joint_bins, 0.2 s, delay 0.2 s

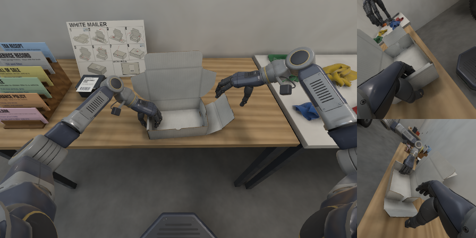R joints 52 71 -66 73 105 -79 -57, 547 -205 947, 6 20 -98, 29 93 21, 88, tips 15 -4 125, 22 99 126, 4 98 125, -12 98 121, -27 96 107. L joints 34 61 -71 60 94 -81 -68, 527 126 800, -12 -4 -99, -4 100 -3, 28, tips 15 -25 124, 21 -68 125, 4 -69 125, -13 -69 121, -28 -71 109. Torso joints 521. Base. Head 0 52. Camera 110 0 1375, 62 0 -79, 0 -100 0

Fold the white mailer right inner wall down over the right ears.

150 109 134 132 129 129 114 233 128 128 128 128 128 128 128 128 128 128 128 128 128 128 128 128 128 128 129 128 128 129 76 128 128 128 128 128 128 128 128 128 128 128 128 128 128 128 128 128 128 128 128 128
